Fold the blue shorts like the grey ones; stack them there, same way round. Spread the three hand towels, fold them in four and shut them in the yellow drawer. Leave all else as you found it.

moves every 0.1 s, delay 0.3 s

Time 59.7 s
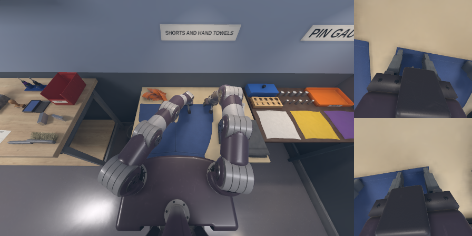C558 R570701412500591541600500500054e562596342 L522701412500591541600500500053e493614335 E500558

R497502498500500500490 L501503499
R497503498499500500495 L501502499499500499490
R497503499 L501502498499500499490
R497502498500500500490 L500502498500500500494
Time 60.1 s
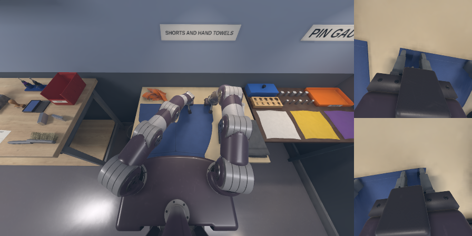C558 R569701412500591541600500500035e561596342 L522701412500591541600501500038e493615335 E500558

R497502498500500500490 L501503499
R497502498500500500494 L501502499500500500493
R497503499 L502502499
R497502499500500500494 L501502499500500500492
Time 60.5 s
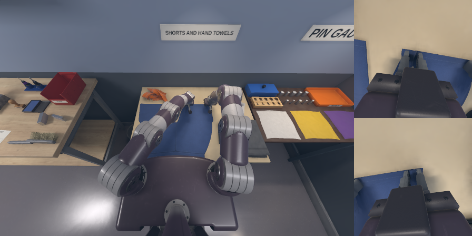C558 R568701412500591541600500500021e561596342 L523701411500591541600500500023e493615334 E500558

L501502498
R497503498499500500494 L501502498500500500493
R497502498499500500494 L501503499
R496502498 L501503499
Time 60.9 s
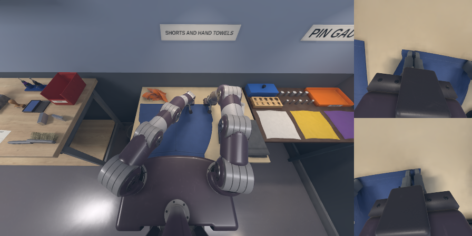C558 R567701412500591541600500500012e560596343 L524701412500591541600500500007e494617334 E500558

L501502499
R498503499
hold
hold
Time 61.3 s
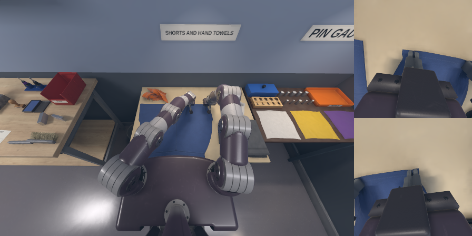C558 R566701412500591541600500500004e560596343 L525701412500591541600501500004e494618334 E500558

R499496498 L499496498
R499489497 L499488497499499499500
R499479496 L500479495
R499473493 L499472492
R499471491 L499471490
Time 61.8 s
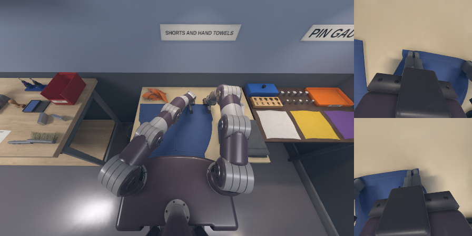C558 R566701411500591540600500500004e560595342 L525701411500591541600501500004e494617334 E500558

R499473490 L499472490
R500474488 L499474488
R500475485 L499475485
R500476482 L499475482
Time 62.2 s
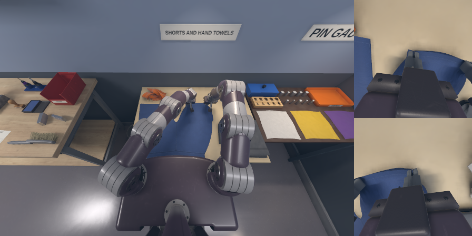C558 R566691409500591541600500500004e559585340 L525691409500591541600500500004e494603333 E500558

R499477480 L499476480
R499479479 L499478479
R500481479 L499481478499500500500
R500483477 L499483477
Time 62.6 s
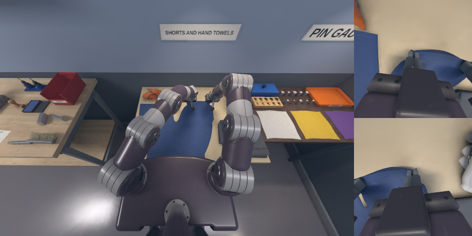C558 R566681403500591541600500500004e559574335 L525681403500591541600500500004e495590330 E500558

R500484475 L499484476
R500485474 L499484474
R500487473 L499486473
R499489472 L499489473
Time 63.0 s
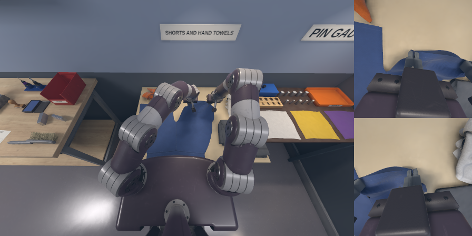C558 R566673395500591541600500500004e559565329 L525673395500591540600499500004e494578325 E500558

R499491472 L499491473
R499492472 L499492472
R500494472 L499493472
R500495472 L499494471
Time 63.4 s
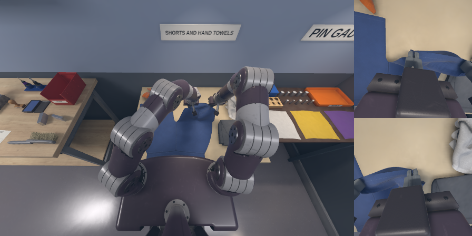C558 R566667384500591541600500500004e559558320 L525667384500591540600500500004e494569318 E500558

R499496472 L499496472
R499497476 L499497476
R499498482 L499498482
R499499490 L499499490
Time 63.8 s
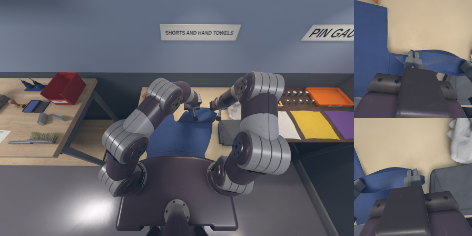C558 R566665373500591541600500500004e558555310 L525665373500591541600500500004e493563312 E500558

R500500496
L499500499
hold
hold
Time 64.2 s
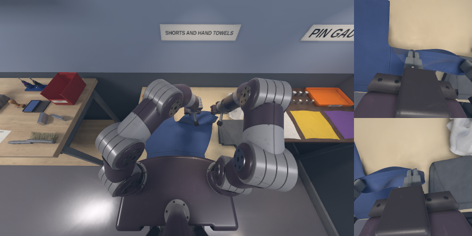C558 R566664366500591541600500500004e557554304 L525664366500591540600500500004e493560308 E500558

hold
hold
R499498492 L499499493
R499498485 L499498486
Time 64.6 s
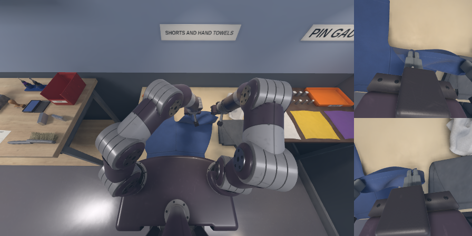C558 R566664366500592540600500500004e557554303 L525664366500592540600500500004e493560307 E500558

R499497478 L500498478
R499497474 L500498473
R499498473 L499499472
R499500473500500501500e498497480 L499499474
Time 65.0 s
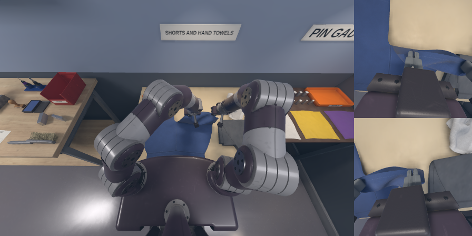C558 R566664363500592540600500500004e557554300 L525664363500592540600500500004e493559305 E500558

R500502475e500495488 L499502475
R500505475498500500500e501495494 L499505475498500500500
R500510476e502498499 L499511475497500500500
R500515477498500500500e503501503 L500515476497500500500
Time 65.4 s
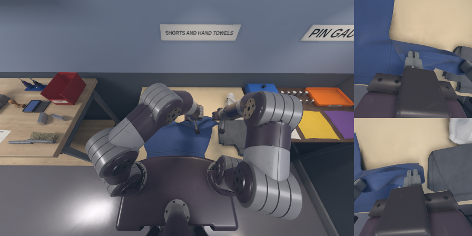C558 R566663353500591541600500500004e556553291 L525663353500591541600500500004e492557300 E500558

R500519478497500499500e503507504 L499519478497500500500e504505497
R500519480e503509503 L499520479497500500500e505504500
R500520482498500499500 L499520481
R500520484498500500500 L500520483498500500500
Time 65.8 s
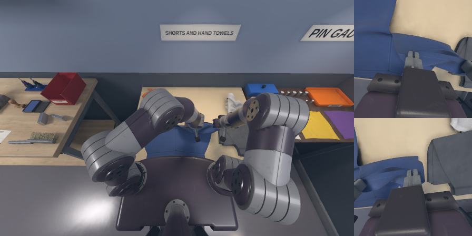C558 R566668343499592538600501500004e557553290 L525668343500592538600500500004e493558296 E500558

R499520485498500500500 L500521485497500500500
R499522486498500500500 L499523486
R500524487498500499500 L499524487498500500500
R500524489498500499500e504518507 L499524488498500500500e505510500
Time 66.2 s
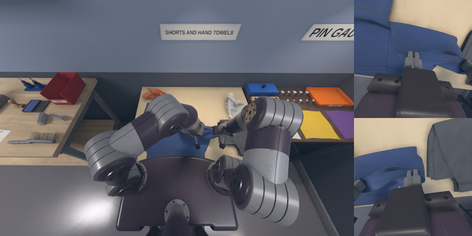C558 R566676335499594535600501500004e558557290 L525676335500594535600500500004e496562295 E500558

R499520492498500500500 L499521491498500499500
R499515495 L499516494
R499508497e502507504 L499509497499500500500
Re501502503
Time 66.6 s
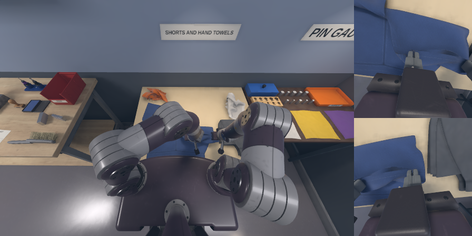C558 R566686330500595532600500500004e559565293 L525686330499595532600500500004e500569295 E500558

hold
hold
hold
R499497503 L499497503
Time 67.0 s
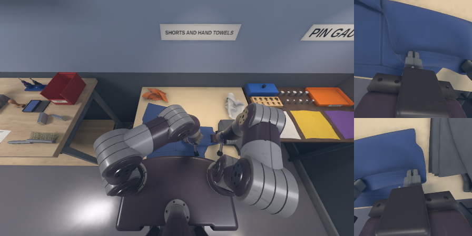C558 R566691328499595531600501500004e560568295 L525691329500595531600500500004e501572295 E500558

R499495508 L499495508501500500500
R499493513501500499500e499496509 L499493512e495499504
R499492516e499495509 L499492516501500500500
R499492517 L499491517502500499500
R499491517501500500500 L499492517
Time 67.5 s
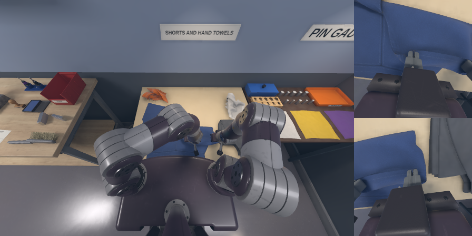C558 R566690330499595531600501500004e560568295 L525690330500595531600500500004e501572296 E500558

R499491516502501500500 L500491517502500500500
R499491516e498499500 L500491517
R499493514501500500500 L499492514
R499494510 L498494509501501500500
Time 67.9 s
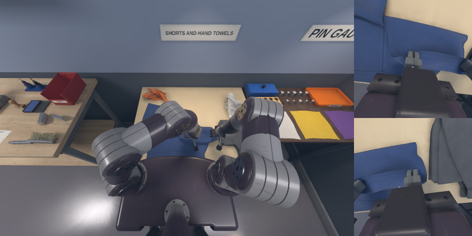C558 R566687337500595532600500500004e560566299 L525687337501594533600499500004e499571299 E500558

R499496505501500500500 L499497505
L500498502501500500500
R500499499 L499499499
hold
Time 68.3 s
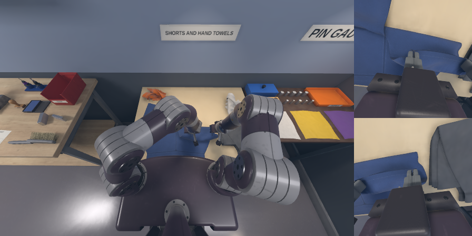C558 R566685343500594534600500500004e559565300 L525685343500594534600500499004e498570301 E500558

hold
hold
hold
R499494502 L499495501
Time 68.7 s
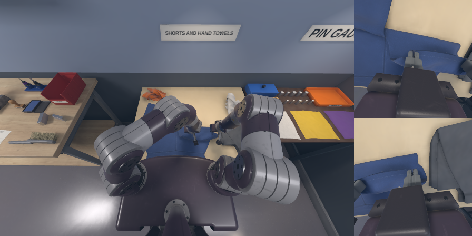C558 R566684343500594534600500499004e559565300 L525684344500594535600500499004e498570301 E500558

R499489504 L499490504
R499485507 L499484508
R499482510 L499482510
R499481512 L498481512
R499482513 L498482513
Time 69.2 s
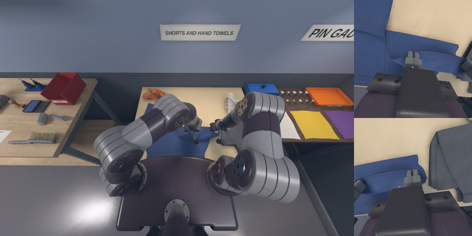C558 R566682345500594534600500499004e559563301 L525682345500594534600500499004e498568302 E500558

R499483514500499500500 L499482513
R499483514 L499483514
R499484514 L499484514
R499485515 L499485515
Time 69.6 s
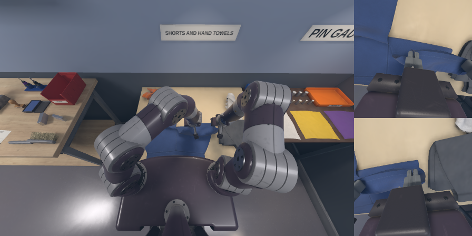C558 R566674350500594534600500499004e559557304 L525674350500594534600500499004e496563303 E500558

R499485518 L499485518
R499484520 L499485521
R498485522 L499485522
R498487520 L499487519
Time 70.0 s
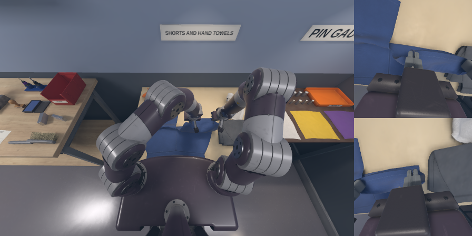C558 R566668357500594534600500500004e559551309 L525668357500594534600500499004e495559306 E500558

R499491514 L499491513501499500500
R500494508 L499495506
R500498499502500500500 L499501496501500500500
R500504490 L499506489502500500500
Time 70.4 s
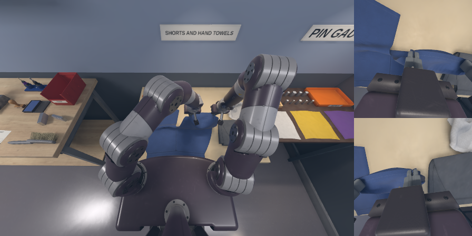C558 R566663365500594534600500500004e559546315 L525663365500594534600500500004e493558309 E500558

R500510483502500499500 L499512482502500500500
R500514479502500499500 L499515479
R499516479502500500500 L499516479501500500500
R499517480502500500500 L499515481502500500500
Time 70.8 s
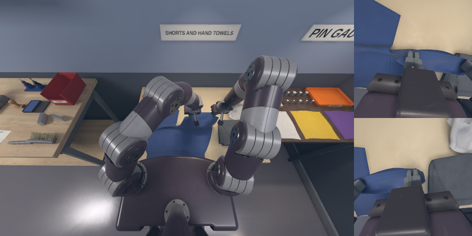C558 R566664363500594535600500500004e560547314 L525664363500593536600500500004e493559308 E500558

R499517481 L499515483
R499516482501500500500 L499516484501500499500
R499515484501500500500 L499516485501500499500
R499516485501500500500 L499515485502500500500
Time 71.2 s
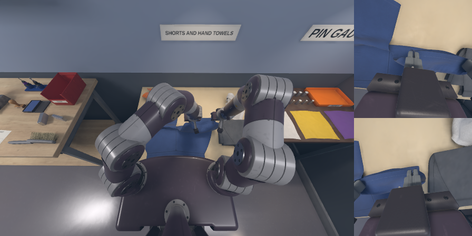C558 R566671356500592539600499500004e559554306 L525671356500592538600500500004e495561305 E500558

R499514487501500500500 L499513487
R499510490 L500510490
R499505494 L499506494
hold
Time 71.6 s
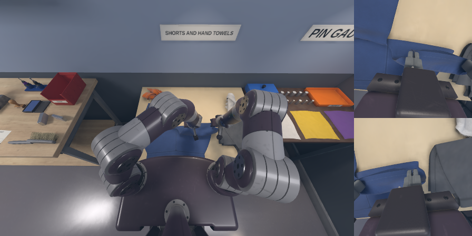C558 R566678350500592540600500500004e559561300 L525678350500592540600500500004e496566302 E500558

hold
R499499499
L499499499501500500500
hold
R499499499501500500540 L499499499500500500540
